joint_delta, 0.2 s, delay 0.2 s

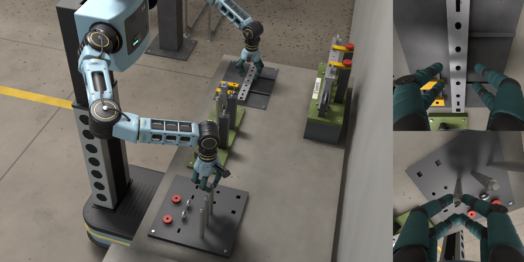R joints 62 62 -73 85 -102 80 -41, 499 -379 137, 0 0 -100, -45 -89 0, 9, tips 19 -13 130, 19 12 130, -19 5 128, -19 -5 128. L joints 55 62 -80 83 -104 67 22, 467 385 50, 0 0 -100, 100 -1 0, 50, tips 18 33 131, 19 -33 131, -19 -33 131, -19 33 131. Torso joints 808. Base. Camera 779 -1359 1319, -23 70 -68, 95 31 0

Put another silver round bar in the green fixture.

R504504503507502507502491t500523487i500465476m500471479r500529479 L500501500501500500500501t500500500i500500500m500499500r500501500 B500500500
